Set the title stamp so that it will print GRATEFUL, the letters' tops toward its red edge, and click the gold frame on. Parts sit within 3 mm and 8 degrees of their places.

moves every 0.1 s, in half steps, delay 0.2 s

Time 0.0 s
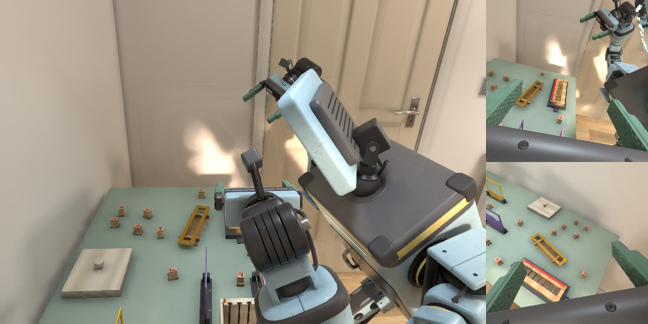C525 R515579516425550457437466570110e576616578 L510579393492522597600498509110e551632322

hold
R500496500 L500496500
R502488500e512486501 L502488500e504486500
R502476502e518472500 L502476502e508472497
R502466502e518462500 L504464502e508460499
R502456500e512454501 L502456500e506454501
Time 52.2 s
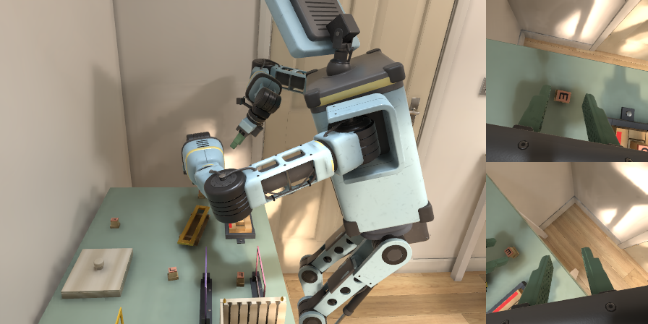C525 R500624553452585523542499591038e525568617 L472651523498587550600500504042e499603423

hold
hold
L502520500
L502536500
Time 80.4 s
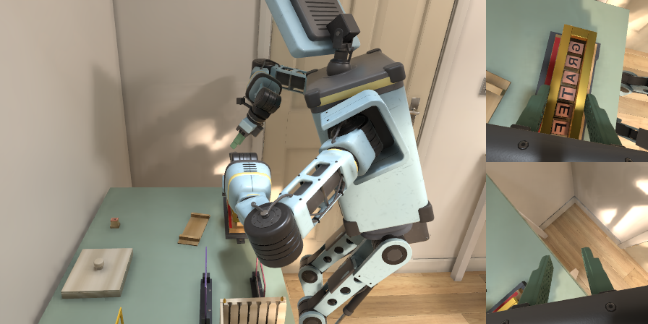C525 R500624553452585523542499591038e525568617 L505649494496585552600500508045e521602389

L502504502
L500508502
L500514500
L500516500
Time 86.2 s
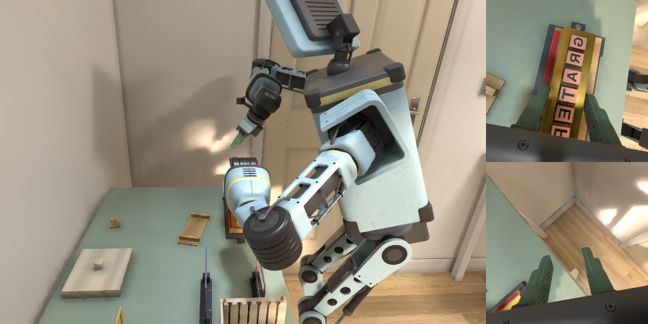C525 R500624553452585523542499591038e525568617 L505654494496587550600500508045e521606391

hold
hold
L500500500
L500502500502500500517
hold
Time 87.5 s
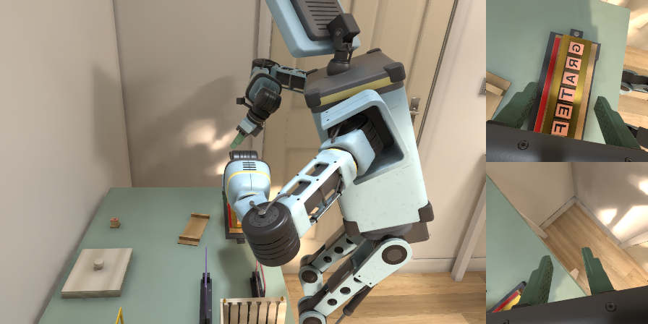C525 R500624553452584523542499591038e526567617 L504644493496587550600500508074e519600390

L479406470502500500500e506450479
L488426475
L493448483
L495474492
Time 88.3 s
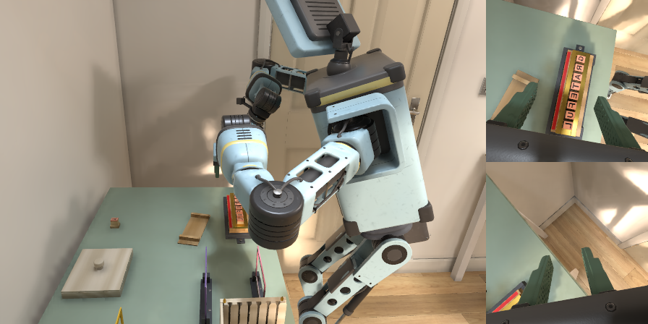C525 R500624553452585523542499591038e525568617 L499622487496586550600500508074e520589385

hold
hold
hold
hold
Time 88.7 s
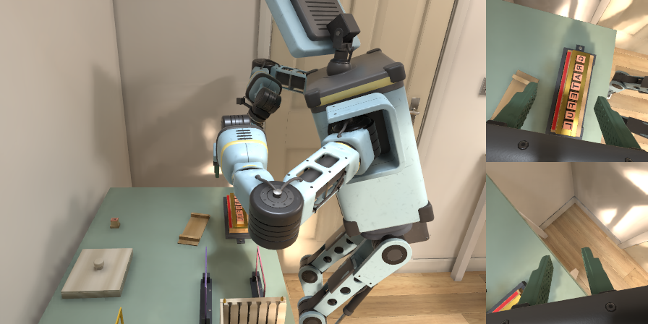C525 R500624553452585523542499591038e525568617 L499622487496586550600500508074e520589386

hold
hold
hold
hold
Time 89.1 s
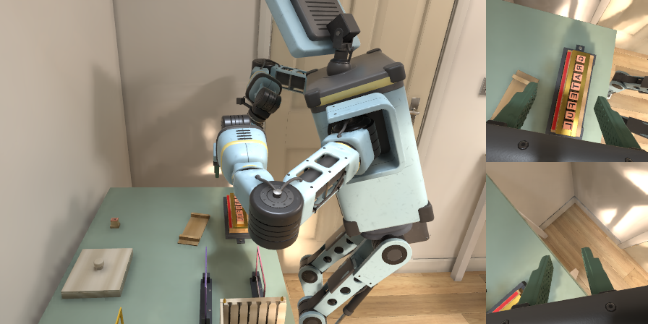C525 R500624553452585523542499591038e525568617 L499622487496586550600500508074e520589386

done
